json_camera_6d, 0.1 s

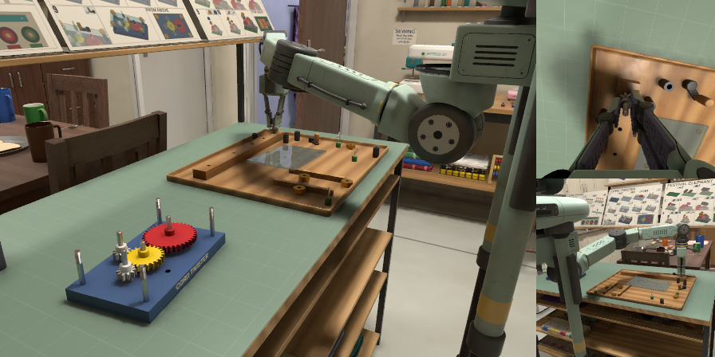R 18 -181 1348, -1 93 36, 95 12 -28, 15. Base. Camera 384, 0 -93 -36
{"arm": {"position": [0.018, -0.181, 1.348], "rotation": [0.305, -0.342, 0.889, 0.952, 0.120, -0.281], "gripper": 0.015}, "base": [0.000, 0.000, 0.000]}

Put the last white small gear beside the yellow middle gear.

{"arm": {"position": [0.017, -0.196, 1.338], "rotation": [0.305, -0.342, 0.889, 0.952, 0.120, -0.281], "gripper": 0.009}, "base": [0.000, 0.000, 0.000]}
